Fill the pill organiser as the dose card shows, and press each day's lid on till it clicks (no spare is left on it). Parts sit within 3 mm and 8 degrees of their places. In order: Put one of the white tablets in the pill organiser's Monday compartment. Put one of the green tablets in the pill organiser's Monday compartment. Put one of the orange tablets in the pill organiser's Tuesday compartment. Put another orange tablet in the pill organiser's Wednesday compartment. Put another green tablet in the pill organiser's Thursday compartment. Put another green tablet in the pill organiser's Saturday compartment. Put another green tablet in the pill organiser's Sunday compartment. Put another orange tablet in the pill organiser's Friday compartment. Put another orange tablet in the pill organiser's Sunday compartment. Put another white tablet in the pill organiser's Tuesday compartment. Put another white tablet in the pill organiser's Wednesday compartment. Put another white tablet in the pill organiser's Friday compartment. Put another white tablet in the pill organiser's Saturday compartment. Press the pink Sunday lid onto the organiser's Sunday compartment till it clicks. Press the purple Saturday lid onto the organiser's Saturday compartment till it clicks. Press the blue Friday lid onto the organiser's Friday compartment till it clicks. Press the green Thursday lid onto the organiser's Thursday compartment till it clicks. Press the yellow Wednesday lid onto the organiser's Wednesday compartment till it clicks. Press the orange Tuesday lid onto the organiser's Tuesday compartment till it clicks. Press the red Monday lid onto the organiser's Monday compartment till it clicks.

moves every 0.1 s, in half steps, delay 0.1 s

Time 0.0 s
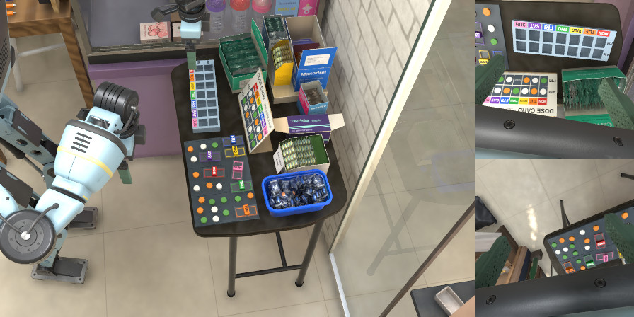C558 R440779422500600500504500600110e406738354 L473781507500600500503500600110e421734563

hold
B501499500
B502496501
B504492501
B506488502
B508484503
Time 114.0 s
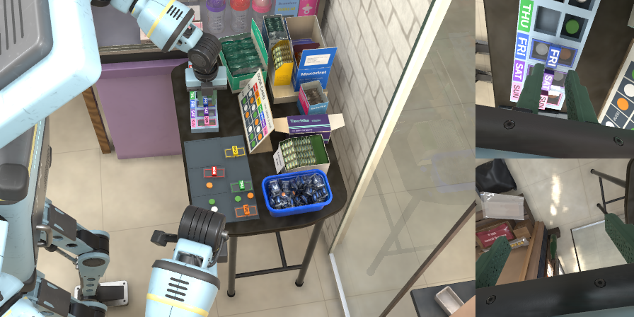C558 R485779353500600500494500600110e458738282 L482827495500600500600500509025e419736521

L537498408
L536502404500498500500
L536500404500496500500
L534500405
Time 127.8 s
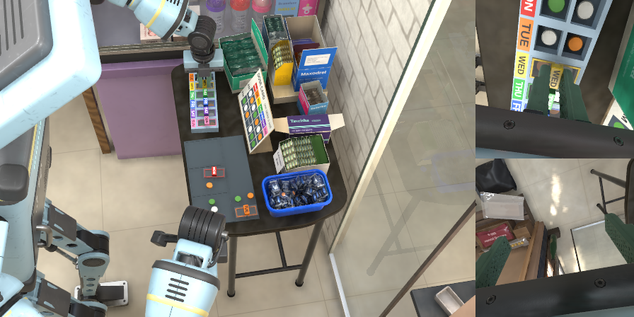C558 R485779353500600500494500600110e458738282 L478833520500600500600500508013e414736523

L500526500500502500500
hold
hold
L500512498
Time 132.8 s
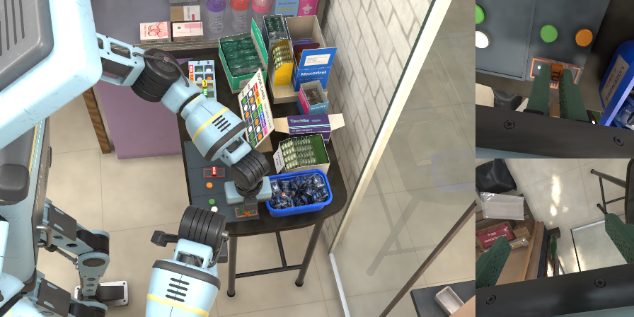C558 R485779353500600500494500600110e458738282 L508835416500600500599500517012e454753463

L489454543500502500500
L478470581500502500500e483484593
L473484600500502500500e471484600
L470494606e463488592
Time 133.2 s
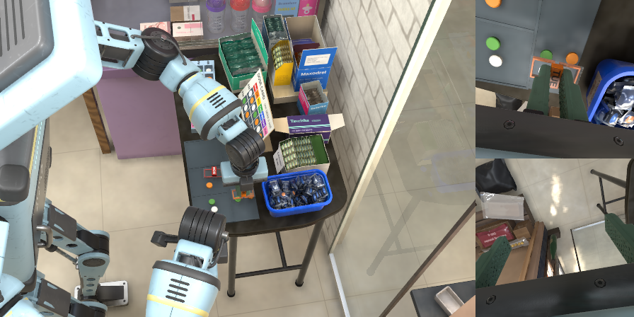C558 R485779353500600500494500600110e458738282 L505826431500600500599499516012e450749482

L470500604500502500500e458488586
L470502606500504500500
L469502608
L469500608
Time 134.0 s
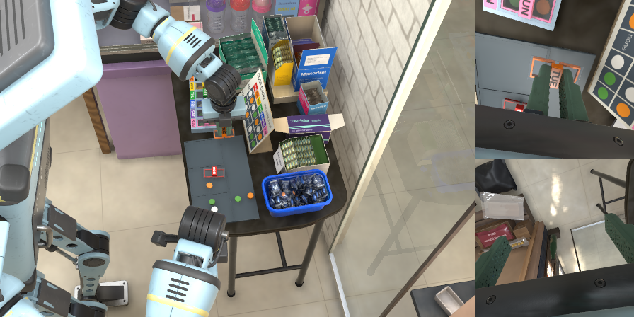C558 R485779353500600500494500600110e458738282 L491826479500600500599500512012e429741513

L470500604e455470542
L469502608500502500500e455470538
L471500608e457474533
L470502606500502500500e460478527
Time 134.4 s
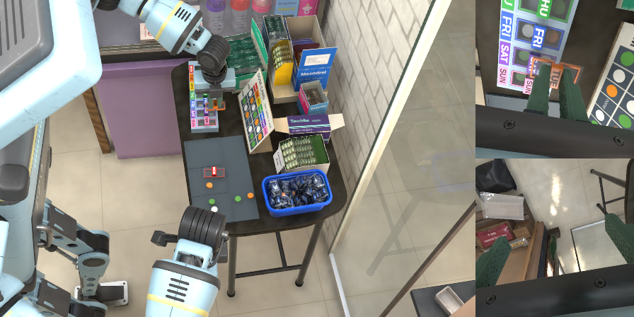C558 R485779353500600500494500600110e458738282 L484826502500600499599500510012e419735521

L470500604
L471504602502502500500
L474506588502504500500
L481506567
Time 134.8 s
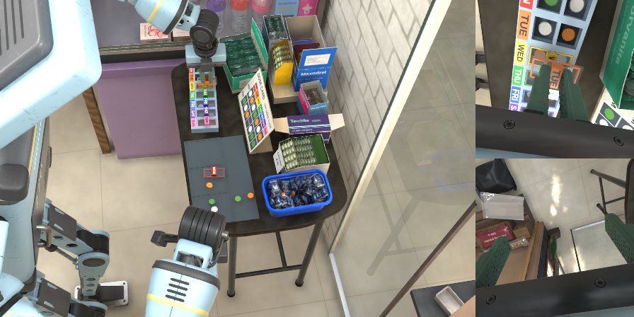C558 R485779353500600500494500600110e458738282 L478827524500600500600500508012e412732525

L491504537
hold
L500500500
hold
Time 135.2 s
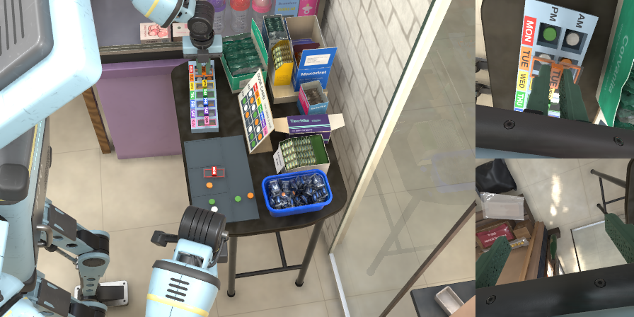C558 R485779353500600500494500600110e458738282 L477827529500600500600500508012e411732526

hold
L500512500
L500522498
L500520498
L500512500
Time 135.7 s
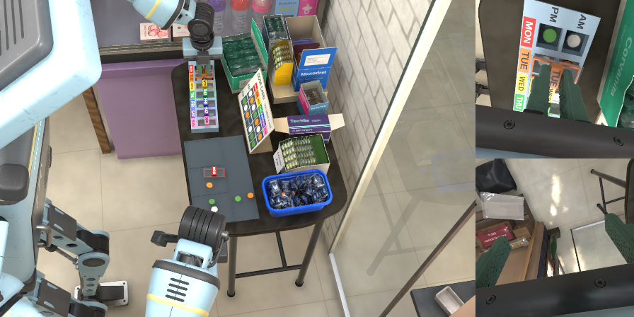C558 R485779353500600500494500600110e458738282 L477830528500600500600500508012e412734525

L500510500
L500512498
L500522500
L500528500
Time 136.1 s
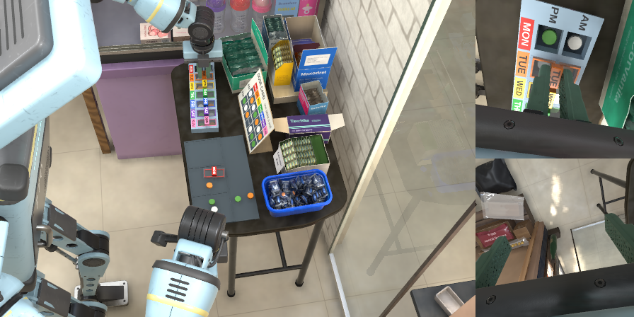C558 R485779353500600500494500600110e458738282 L477833528500600500600500508012e413735524

L498528500
hold
hold
hold
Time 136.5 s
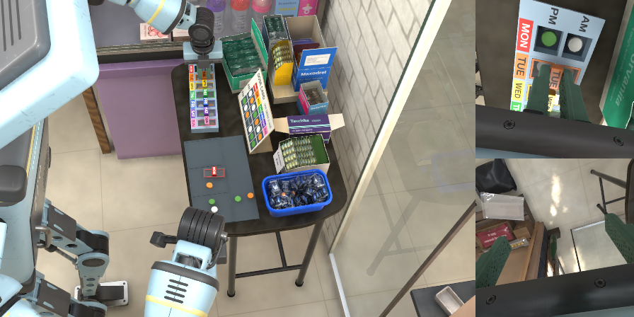C558 R485779353500600500494500600110e457738282 L477833529500600500600500508012e414736523

L498512500
L498502500500500500514
L499500498
hold
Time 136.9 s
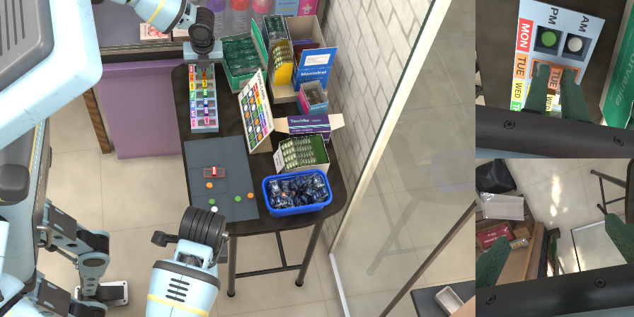C558 R486779354500600500494500600110e458738282 L477833528500600500600500508026e413735524

hold
L500498500
L500482498
L502466490
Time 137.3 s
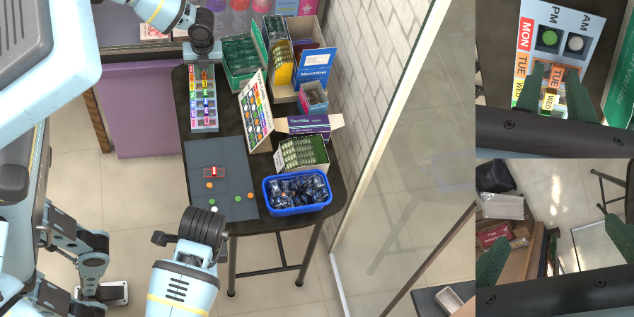C558 R486779353500600500494500600110e458738282 L477832528500600500600500508026e412735524

L506468460
L510480426e508490502
L512490408500502500500
L512496402
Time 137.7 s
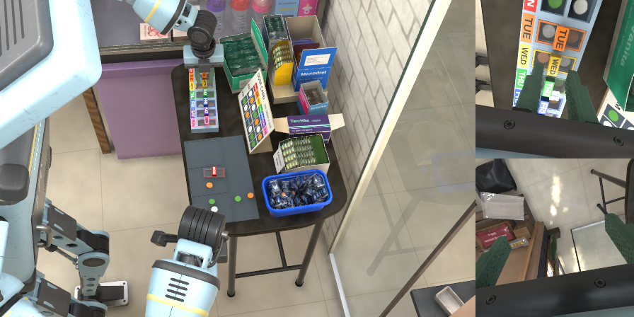C558 R485779353500600500494500600110e458738282 L479827517500600501600500508026e412732525

L512500400
L512502400
L512502400
L512500400
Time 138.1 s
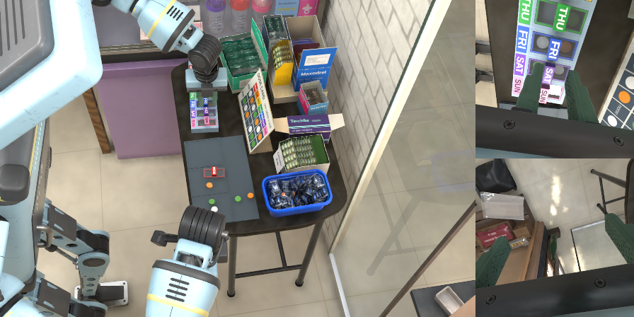C558 R485779353500600500494500600110e458738282 L482827492500600500600500507026e419737521

L512500402498502500500e538518470
L512500402
L512500402
L510504400
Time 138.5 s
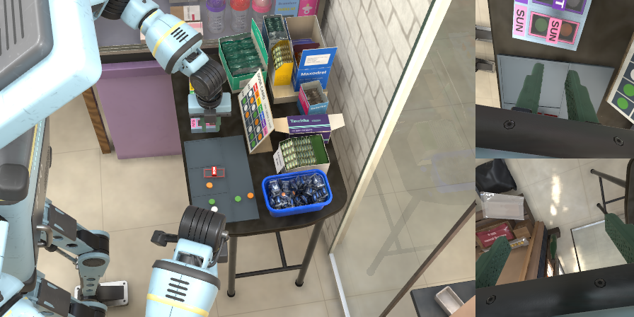C558 R485779353500600500494500600110e458738282 L484827470500600500600500507026e427742514

L512504400500502500500
L511506406
L510510418
L507514438
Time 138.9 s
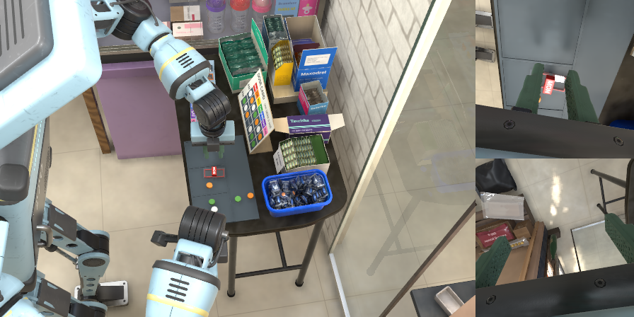C558 R485779353500600500494500600110e458738282 L487828450500600500600500506026e436748502

L504510468
L500504490
hold
hold
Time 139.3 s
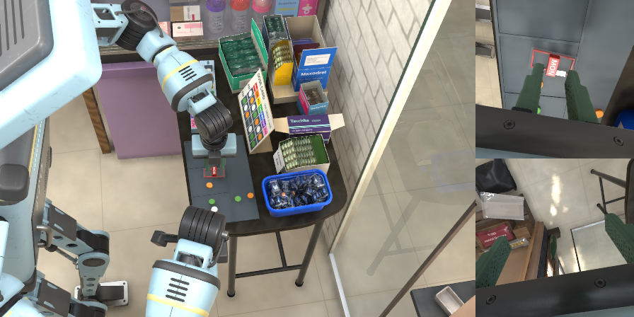C558 R485779353500600500494500600110e458738282 L487829445500600500600500506026e437750499

L498514500
L496526499500502500493
L496530499
L498524501
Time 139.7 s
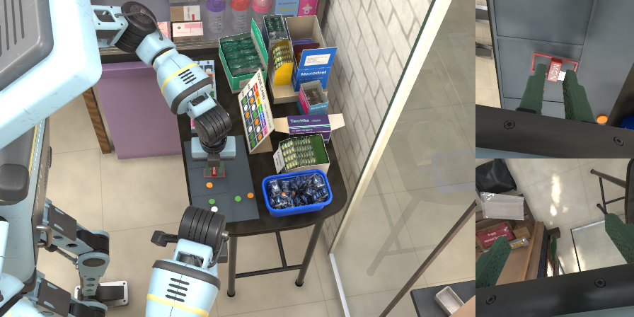C558 R485779353500600500494500600110e458738282 L487834445500600500600500505019e437752498

L500514502
hold
hold
L500500500500500500489
hold
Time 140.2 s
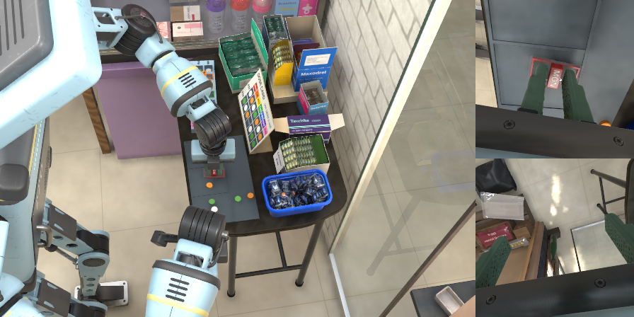C558 R485779353500600500494500600110e458738282 L487835445500600500600500505019e437752498

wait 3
L500500500500500500496
hold
hold
L500478500
L498454508e503474521
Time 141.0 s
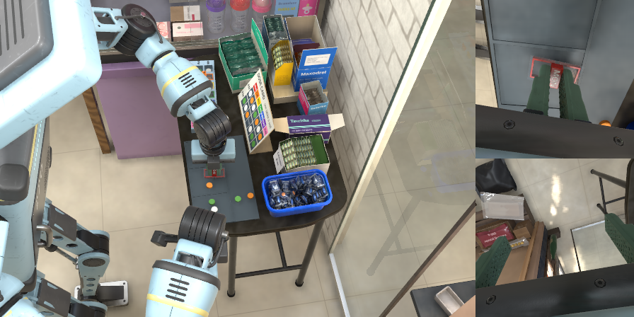C558 R485779353500600500494500600110e458738282 L486835446500600500600500505012e437752498

L495452544
L490468582500498502500
L489484602
L488496606
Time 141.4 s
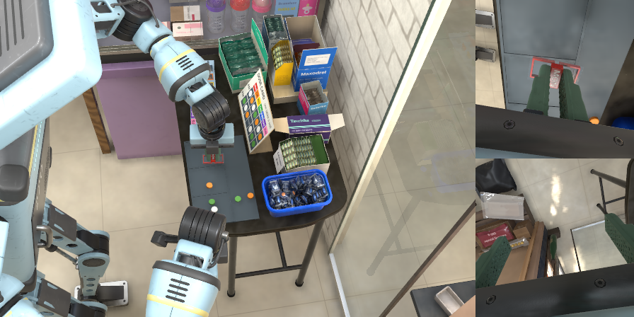C558 R485779353500600500494500600110e458738282 L485827455500600500600500505012e434746506

L487502610
L489500613
L488500608
L487500610502498500500
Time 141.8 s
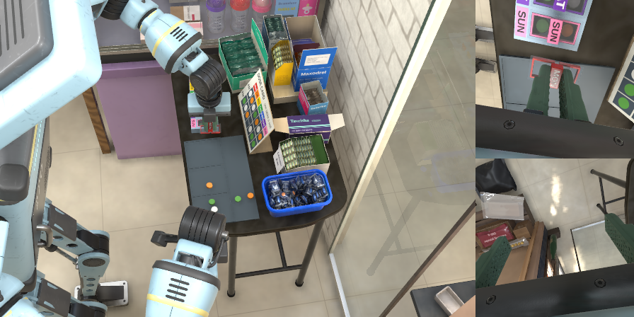C558 R485779353500600500494500600110e458738282 L483826482500600499600500506012e421738519

L489500611e468470529
L488500608
L488500608
L487500610
